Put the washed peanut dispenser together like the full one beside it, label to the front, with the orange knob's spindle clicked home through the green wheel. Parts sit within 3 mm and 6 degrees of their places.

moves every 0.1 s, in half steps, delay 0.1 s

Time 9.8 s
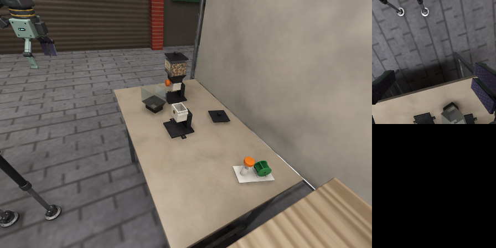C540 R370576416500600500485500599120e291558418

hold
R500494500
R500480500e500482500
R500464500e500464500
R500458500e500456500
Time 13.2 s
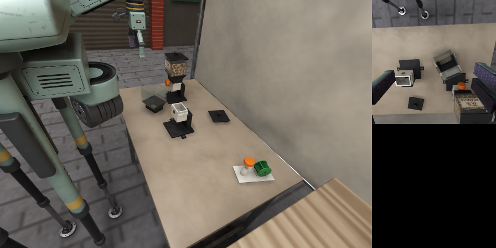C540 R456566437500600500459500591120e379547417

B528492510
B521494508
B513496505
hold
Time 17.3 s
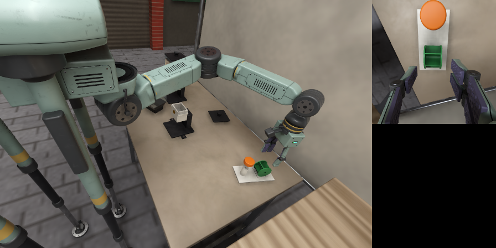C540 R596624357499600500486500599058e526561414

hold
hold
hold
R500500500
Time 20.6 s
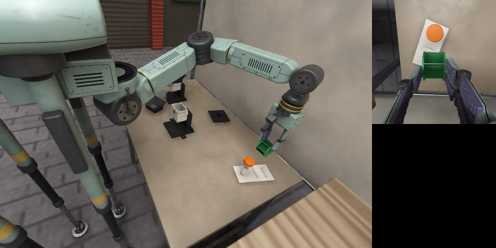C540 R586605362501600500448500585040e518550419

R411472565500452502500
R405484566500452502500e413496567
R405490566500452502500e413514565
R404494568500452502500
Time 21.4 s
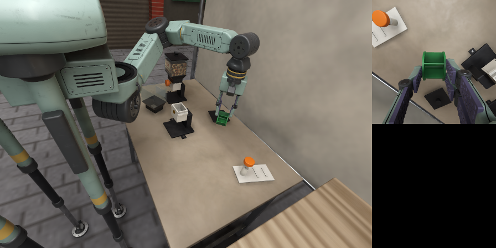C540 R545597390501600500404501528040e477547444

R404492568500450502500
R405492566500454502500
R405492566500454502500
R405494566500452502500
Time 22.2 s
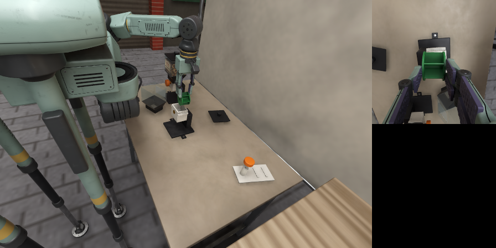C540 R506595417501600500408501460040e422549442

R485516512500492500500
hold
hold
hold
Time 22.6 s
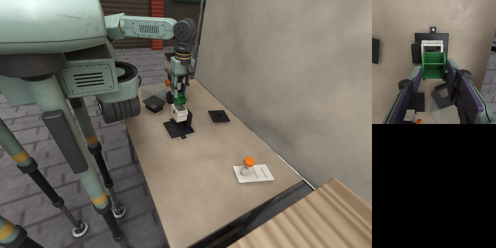C540 R503598419500600500411500455040e415550440

R506508501
R510516499
R508518499
R504516500
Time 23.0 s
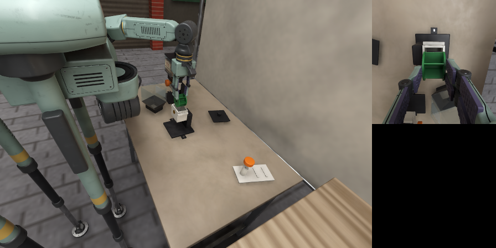C540 R504599419500600500411500455040e417551440

R500516500
R500520500
R500530500
R500536500
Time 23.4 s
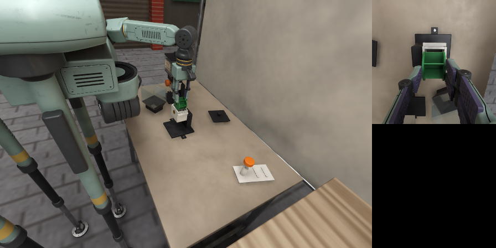C540 R504603419500600500411500455040e417552441

R500540500
R500538500
R500530500
R500522500
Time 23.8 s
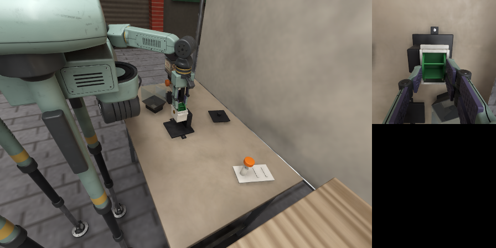C540 R504612419500600500411500455040e417556442

R500512500
hold
hold
R500504500500502500511
hold
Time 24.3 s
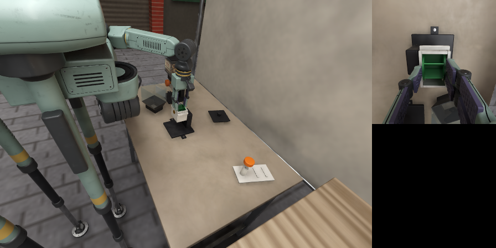C540 R504614419500600500411500455040e417557443

R500504500500500500500
hold
hold
hold
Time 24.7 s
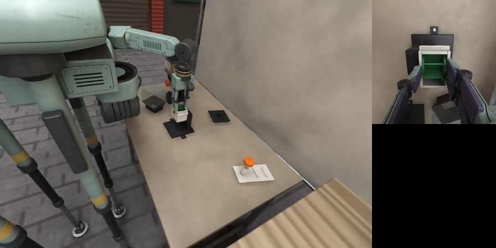C540 R504615419500600500411500455042e417557443

R498502500
hold
hold
hold
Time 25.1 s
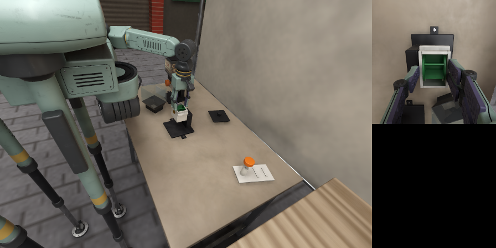C540 R504615419500600500411500455050e417557443

R498490500500500500540
R496480504500504500540
R482482520500516500540
R466490539500530500540
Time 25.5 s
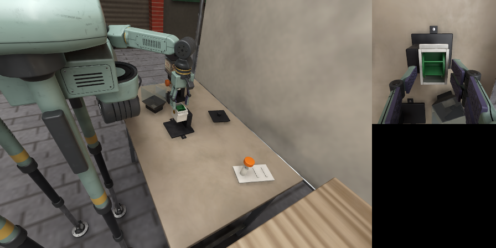C540 R504613419500600500410500456059e417556443

R459494548500536500540
R457496548500538500540
R459496548500538500536
R459494550502540500500e455506471
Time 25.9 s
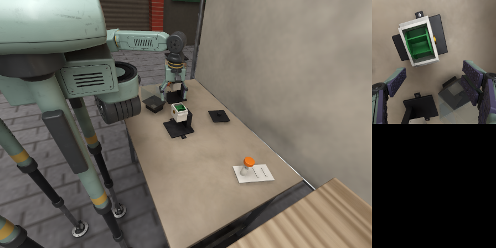C540 R494611430500600500401500484097e407563439

R459494548502540500500e455486465
R457496548502538502500e458478463
R459496546500538502500e465482468
R459496546500538500500e469500473
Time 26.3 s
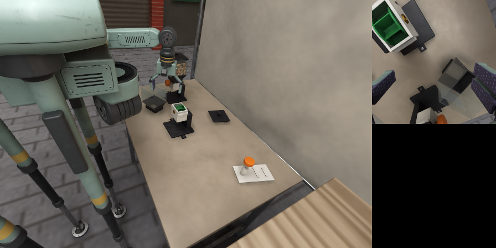C540 R485610440500600500401500514120e397563432

R459494546500538500500e472506477
R457494548502538500500e473490471
R457496548502538500500e478494476
R459496546502538500500e480508482
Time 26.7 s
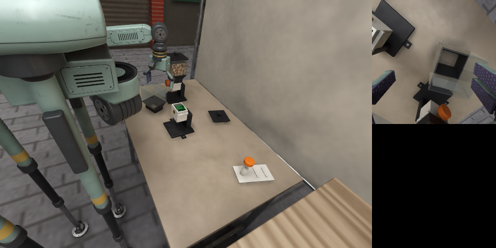C540 R477609449500600500408500538120e391563426

R466500541500532500500
R470504533500526502500
R484504518500514502500
hold
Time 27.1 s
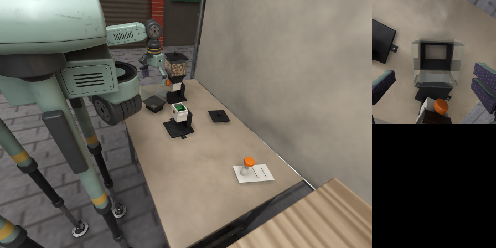C540 R469609459500600499421501561120e388565423

R500500500502500500500
hold
R500504500
R500524500500502500500
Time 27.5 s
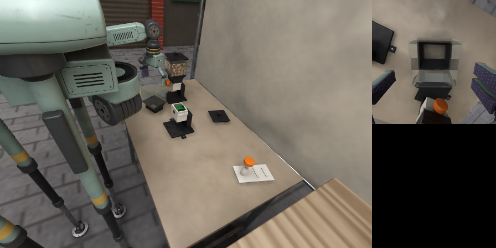C540 R468609459500600500421500561120e387566423

R498546500
R500554500500502500500
R500554502
R500542500
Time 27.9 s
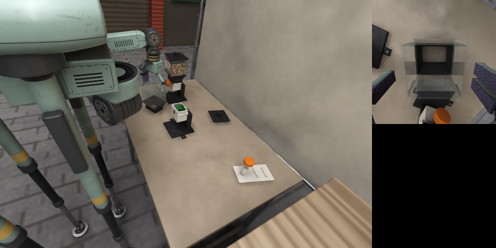C540 R468619459500600500422500562120e387570423

R500528500
R498514500
hold
R500500500
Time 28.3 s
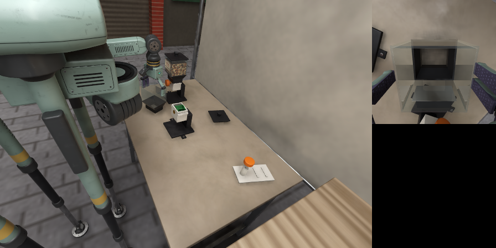C540 R468624459500600500422500562120e386574423

R500500500500500500475
hold
R500500500
hold
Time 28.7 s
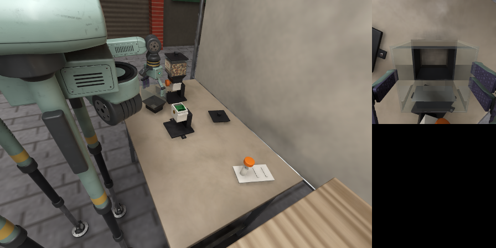C540 R468624459500600500422500562110e386574423

hold
hold
hold
R500500500500500500493
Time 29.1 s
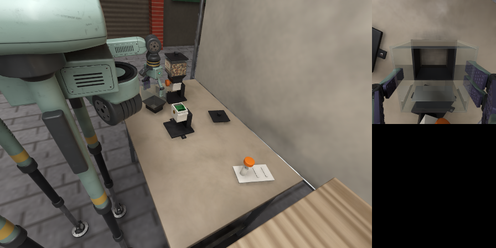C540 R468624459500600500422500562100e386574423

R500500500500500500504
hold
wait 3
R500474500500488500500
R500446500500474500500
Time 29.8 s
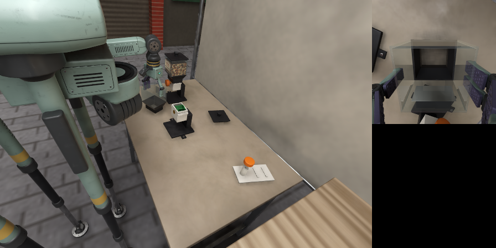C540 R468624459500600500422500562100e386574423

R500434500500458502500
R500434500500444502500
R502436498500438502500
R505434494498436502500
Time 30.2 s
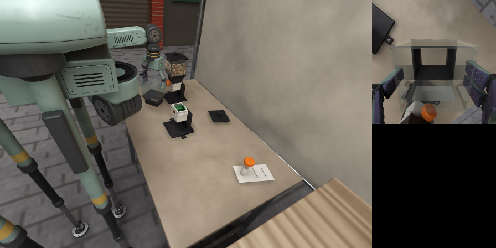C540 R468613459499600500409499542100e387565423

R507438491498438502500
R511438487498436500500e513438487
R516442480500436500500e513444487
R521446474498434500500e515462495
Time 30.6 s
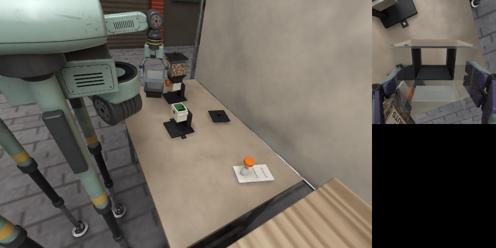C540 R470598457498600498401498489100e390553421

R525454468498438500500e515482506
R532460463498436500500e519492514
R535470457498436502500e518498518
R537478454496436500500e518500518
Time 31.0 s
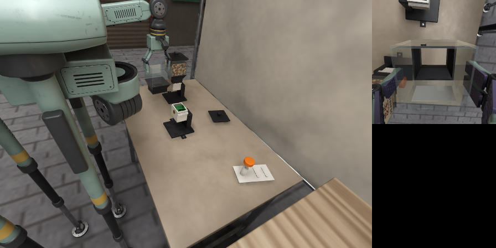C540 R474588452499600497415498448100e393547422

R539484452496436500500e517494514
R539488452498436498500e519496514
R539492452498436498500e517496514
R539494452498436498500e521496514
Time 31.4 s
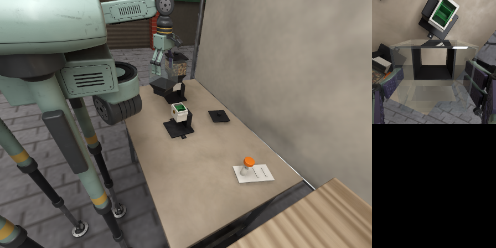C540 R484583440502600495454497411100e397546425

R539496450496436498500e523494514
R541496452498436498500e526500521
R539498452498436498500e531506527
R539504452498438498500e530504525
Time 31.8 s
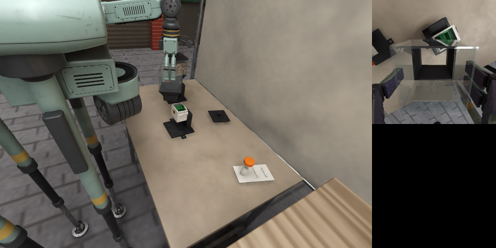C540 R493582429505600496501496400100e402545428

R532514459498444498500e524500519
R523520472498458498500e514492505
R512514485498476498500
hold
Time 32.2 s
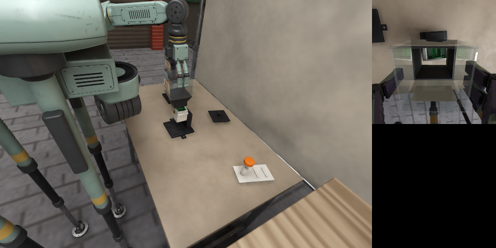C540 R500585421508600498541495409100e407544432

hold
hold
R500506500
R502514500
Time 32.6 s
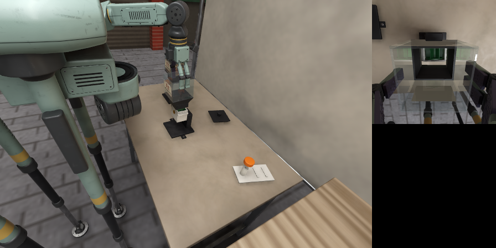C540 R500586420508600498544494410100e407544432

R500518502
R502514500
R508506497
R517502496
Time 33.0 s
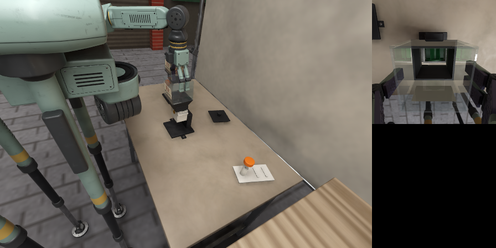C540 R501589420508600498544494410100e407545432

R521502496501500508500e542494521
R519504496502500516500e561498533
R512510497501500510500e540504522
R500512500500500502500e507508507
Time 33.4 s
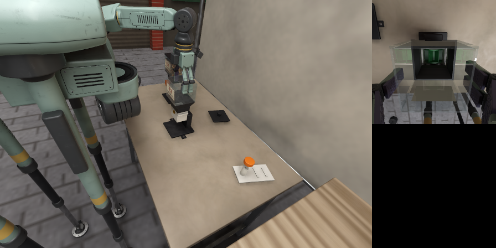C540 R504590419501600500544499410100e416543437

R496508500
hold
hold
R500500500500500500510
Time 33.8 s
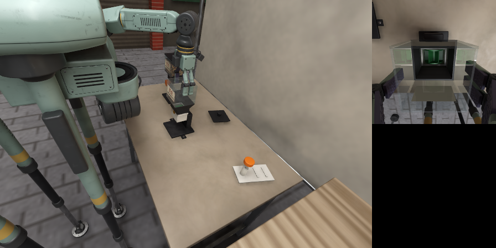C540 R504592419500600500544499410100e417544438

hold
hold
hold
hold
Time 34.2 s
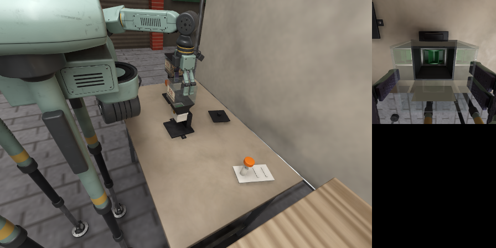C540 R504592419500600500544499410110e417544438

hold
R500470500500500500510e508498503
R504440502e523506512
R525432513500502500500e544496517
R551442528500506502500e566492523
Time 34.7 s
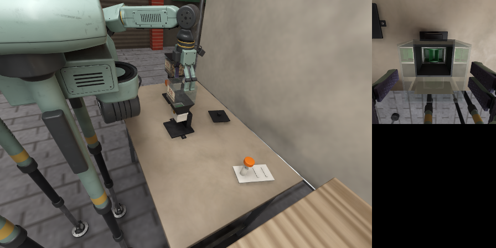C540 R505585420501600500544499410116e418545439

R574474538500508502500e581498529
R588512545500508500460
R592534548502508500460
R592542548502508498460
